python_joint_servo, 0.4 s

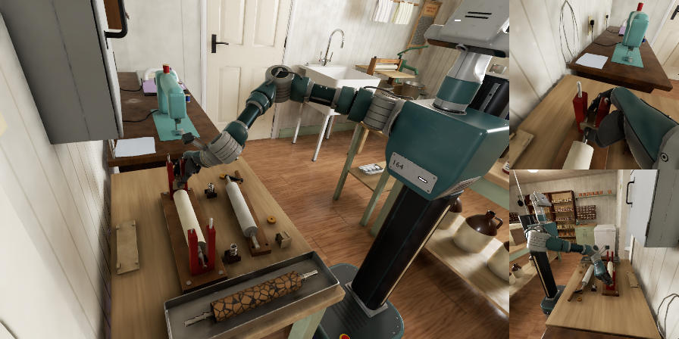R joints 98 48 -119 89 -133 77 -24, 660 -349 838, 53 -1 -85, -1 -100 0, 31, tips 16 24 124, 24 70 125, 6 70 126, -10 43 56, -22 42 51. Torso joints 599. Base. Camera 765 343 1339, -40 -74 -55, -90 42 10
arm.servo_j([1.704, 0.843, -2.078, 1.554, -2.329, 1.347, -0.422])
arm.gripper.move(0.031)
arm.move_thumb(0.016, 0.024, 0.124)
arm.move_index(0.024, 0.070, 0.125)
arm.move_middle(0.006, 0.070, 0.126)
arm.move_ring(-0.010, 0.043, 0.056)
arm.move_little(-0.022, 0.042, 0.051)
torso.move(0.599)
base.move(0.000, 0.000, 0.000)

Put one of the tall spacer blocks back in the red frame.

arm.servo_j([1.702, 0.841, -2.078, 1.553, -2.326, 1.347, -0.420])
arm.gripper.move(0.038)
arm.move_thumb(0.016, 0.020, 0.124)
arm.move_index(0.025, 0.073, 0.125)
arm.move_middle(0.006, 0.073, 0.126)
